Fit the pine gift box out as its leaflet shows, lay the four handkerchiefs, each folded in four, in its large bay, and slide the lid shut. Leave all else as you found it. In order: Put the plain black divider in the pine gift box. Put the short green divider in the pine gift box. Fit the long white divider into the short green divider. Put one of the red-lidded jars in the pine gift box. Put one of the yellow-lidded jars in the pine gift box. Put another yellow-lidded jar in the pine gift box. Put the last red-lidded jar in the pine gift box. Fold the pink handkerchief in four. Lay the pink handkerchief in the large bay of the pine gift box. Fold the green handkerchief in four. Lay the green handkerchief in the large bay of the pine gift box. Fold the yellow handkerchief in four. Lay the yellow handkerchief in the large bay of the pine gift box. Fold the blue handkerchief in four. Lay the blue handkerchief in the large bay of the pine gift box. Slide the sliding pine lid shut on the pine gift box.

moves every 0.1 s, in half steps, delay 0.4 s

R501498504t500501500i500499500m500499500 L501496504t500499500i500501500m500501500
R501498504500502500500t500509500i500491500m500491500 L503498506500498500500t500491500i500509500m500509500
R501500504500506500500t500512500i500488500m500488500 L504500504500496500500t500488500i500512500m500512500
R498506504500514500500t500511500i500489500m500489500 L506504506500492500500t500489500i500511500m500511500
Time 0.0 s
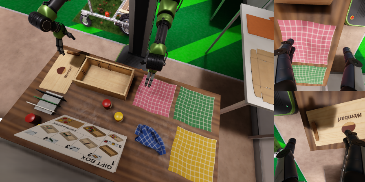C565 R392671410500600500466500406126t500425646i512574647m488574647e427586464 L536671354500600500534500594126t500575645i512426647m488426647e548581415

R497512506500524500500t500510499i500490499m500490499 L508506506500488500500t500489500i500511500m500511500
R494516508500534500500t500511500i500489500m500489500 L513510507500482500500t500489500i500511500m500511500
R493518513500542500500t500511500i500489500m500489500 L515512510499478501500t500489500i500511500m500511500
R491516514499546501500t500512500i500488500m500488500 L517510512499474501500t500489500i500511500m500511500
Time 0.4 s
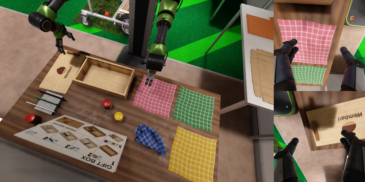C565 R392672410500600500464500407112t500435646i512564647m488564647e427586464 L536672354500600500533500595112t500566646i512436647m488436647e548580415

R491510517499548501500t500511500i500489500m500489500 L515508513499470501500t500489500i500511500m500511500
R492506521500548500500t500511500i500489500m500489500 L512504513500468500500t500489500i500511500m500511500
R494500520500548500500t500511500i500488500m500488500 L510502513500466500500t500497500i500503500m500503500
R494498520499550499500t500512500i500488500m500488500 L510500513500464500500t500484498i500512499m500512499
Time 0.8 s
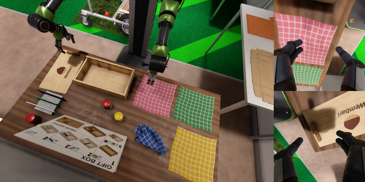C565 R391675411500600500447500415087t500447646i512551647m488551647e423582463 L538674355500600500523500597087t500553646i512449647m488449647e549579413

R491496520499550499500t500512500i500488500m500488500 L510500513500464500500t500497500i500502500m500502500
R491496522500550500500t500505500i500497500m500497500 L510498513500464500500t500483497i500513498m500513498
R491496522500548500500t500511497i500492498m500492498 L510498513500466500500t500504500i500499500m500499500
R491496522499548501500t500505500i500495500m500495500 L510498513500466500500
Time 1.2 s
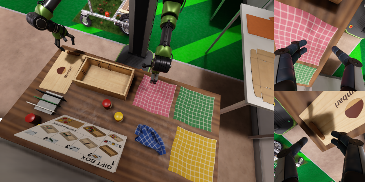C565 R389676413500600500426500433060t500461646i512538647m488538647e421584466 L540675356500600500504500600067t500543646i512458647m488458647e552582416

R491496522499548501500t500510497i500492498m500492498 L511498514500466500500t500508501
R490494521500550500500t500521493i500483496m500483496 L510498513499464501500
R491494520499550499500t500504499i500496499m500496499 L510498513499464501500
R491496522499550499500t500493503i500503502m500503502 L508498512499464501500
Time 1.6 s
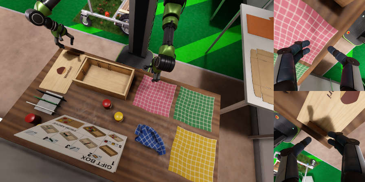C565 R388676416500600501410500457039t500472645i512529646m488529646e421589472 L541675357500600500484500599050t500533645i512466646m488466646e555586419

R492496521500548500500i500508503m500508503 L510498513500466500500
R492496521500548500500 L510498513500466500500
R492494521500548500500 L507498513500466500500
R492494521499548501500 L507496513500466500500
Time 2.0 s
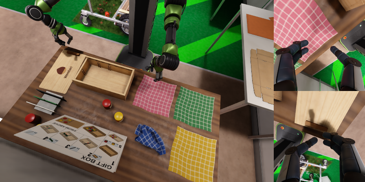C565 R386675419500600500401500484016t500485642i512518644m488518644e422594479 L543675359500600500464500593059t500539645i512463646m488463646e557591424

R495494521499548501500 L507494513500468500500
R498492521499550501500 L507492513500470500500
R501490524499550499500 L505492514500472500500
R502490526499550499500 L505492514499474501500
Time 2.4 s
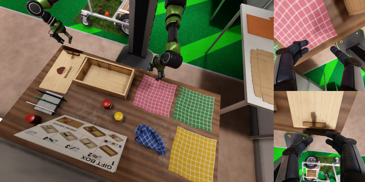C565 R384675422500600501401500512033t500474646i512524647m488524647e424599485 L544675361500600500446500584059t500539645i512463646m488463646e560595429

R504490524500548500500 L505492514499476501500
R504490524500548500500 L505490514500476500500
R504490524500548500500 L502488514500476500500
R504490524500550500500 L502488514500474500500
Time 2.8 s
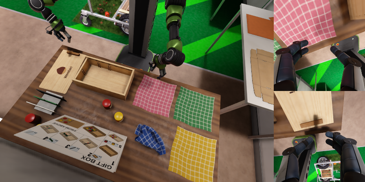C565 R384674426500600500408500540033t500474646i512524647m488524647e428603492 L545674363501600500433500574059t500539645i512463646m488463646e561598433

R505488523500550500500 L502488514500474500500
R505488523499550501500 L504488513500476500500
R504488524499548501500 L502488514501476501500
R505490526499548501500 L502488514499476501500
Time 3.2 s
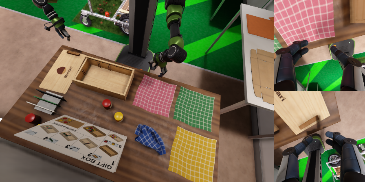C565 R384672429500600500423500564033t500474646i512524647m488524647e433607498 L545673365501600500423500564059t500539645i512463646m488463646e562601438

R505490526500548500500 L502488514499476501500
R506488524500548500500 L502488514500476500500
R505488523500548500500 L502488514500476500500
R505488523500550500500 L504488513500474500500
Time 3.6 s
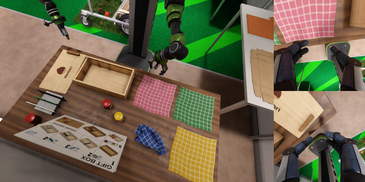C565 R385670433500600500444500583033t500474646i512524647m488524647e439610504 L546671367500600500415500552059t500539645i512463646m488463646e563604443

R504490524500550500500 L504488513500474500500
R504488524499550501500 L502488514500474500500
R504490524499548501500 L502488514500476500500
R505488523500548500500 L502488514500476500500
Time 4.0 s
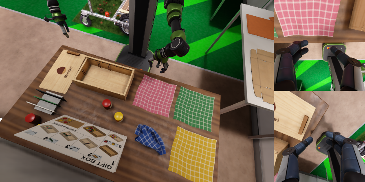C565 R385669437500600500469500595033t500474646i512524647m488524647e444612510 L546669369500600500408500540059t500539645i512463646m488463646e563606447

R505490523500548500500 L504488513500476500500
R505490523500546500500 L503488511499476501500
R502490520499542501500 L501490513499478501500
R502492517500534500500 L501490510500484500500
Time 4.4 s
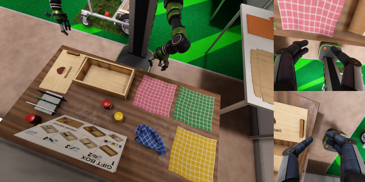C565 R386667440500600500497500600033t500474646i512524647m488524647e450614515 L546667371500600500403500526059t500539645i512463646m488463646e564608452

R503494511500524500500 L503494509500488500500
R503496509501514501500 L501496504
R501498504501508501500
hold
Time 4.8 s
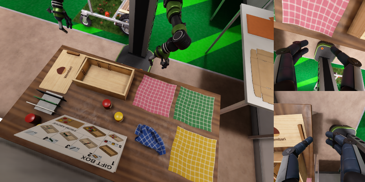C565 R387666444500600500523500597033t500474646i512524647m488524647e454614518 L547666372500600500401500513059t500539645i512463646m488463646e564610456

hold
R500498503
hold
hold
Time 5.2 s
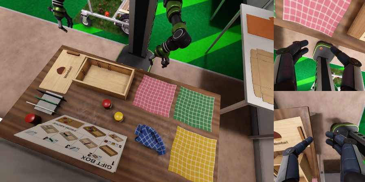C565 R387665445500600500531500595033t500474646i512524647m488524647e456614520 L547665373500600500400500509059t500539645i512463646m488463646e564610458

hold
L501498504
R501498504
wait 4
B502500500
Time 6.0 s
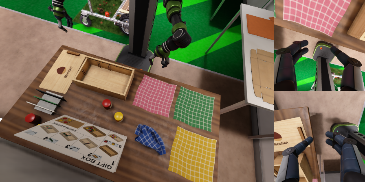C565 R387665445500600500532500595033t500474646i512524647m488524647e456614520 L547665373500600500400500509059t500539645i512463646m488463646e564610458

B506502500
B513504500
B520506500
B526507500
B532508500
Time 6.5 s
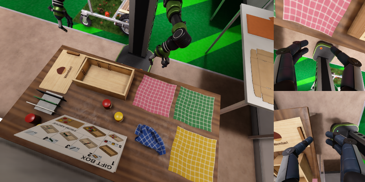C565 R387665445500600500532500595033t500474646i512524647m488524647e456614520 L547665373500600500400500509059t500539645i512463646m488463646e564610458

B537510500
B542512500
L501498501 B546513500
B551514500
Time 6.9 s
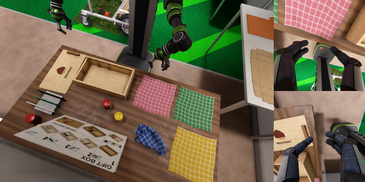C565 R386665437500600500532500595033t500474646i512524647m488524647e456614512 L546665365500600500400500509059t500539645i512463646m488463646e564610450

B554515500
B556515501
B558516501
B560516500
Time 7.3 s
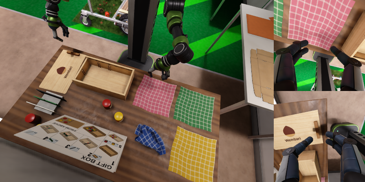C565 R385665419500600500532500595033t500474646i512524647m488524647e454614493 L545665347500600500400500509059t500539645i512463646m488463646e562610431

B560516500
B559516500
B559516500
B557516500
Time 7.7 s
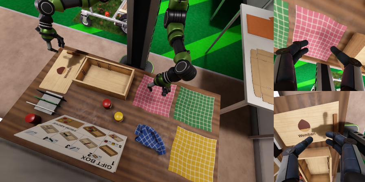C565 R383665393500600500531500595033t500474646i512524647m488524647e452614468 L543665322500600500400500509059t500539645i512463646m488463646e560610407

B554515500
B551514500
B548513500
B543512500
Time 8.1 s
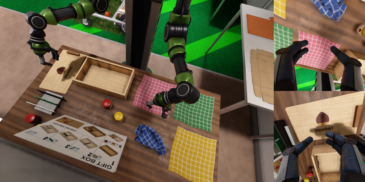C565 R381665367500600500531500595033t500474646i512524647m488524647e450614442 L541665295500600500400500509059t500539645i512463646m488463646e558610380

B538511500
B533509501
B527507501
B521506500
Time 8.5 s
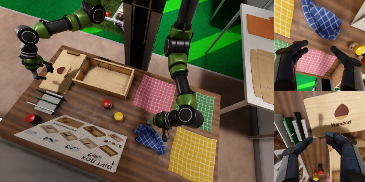C565 R379665344500600500531500595033t500474646i512524647m488524647e449614419 L539665272500600500400500509059t500539645i512463646m488463646e556610357

B515504500
B508502500
hold
hold
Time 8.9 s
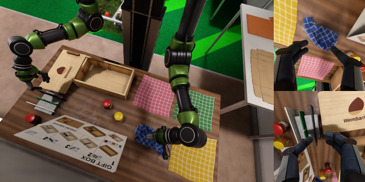C565 R378665328500600500531500595033t500474646i512524647m488524647e447614404 L539665257500600500400500508059t500539645i512463646m488463646e555610342

R500502503t500504500i500496500m500496500
R500510500t500505500i500495500m500495500
R497522497t500505500i500495500m500495500
R497534497t500505500i500495500m500495500
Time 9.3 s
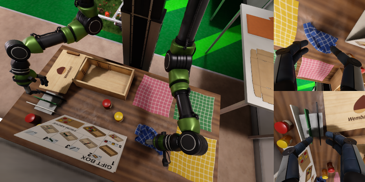C565 R378665324500600500531500595033t500474646i512524647m488524647e447614399 L538665252500600500400500508059t500539645i512463646m488463646e555610338

R499546499t500509497i500493498m500493498
R499554501t500503500i500498500m500498500
R499558501t500509497i500493498m500493498
R499558501t500498501i500501501m500501501
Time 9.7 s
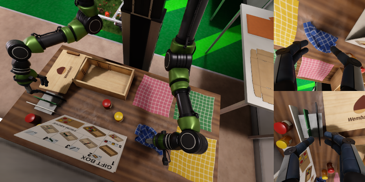C565 R377666325500600500531500595025t500478646i512520647m488520647e447614399 L538665253500600500400500508059t500539645i512463646m488463646e555610338

R497552500
R499546501
R499540501
R501536501
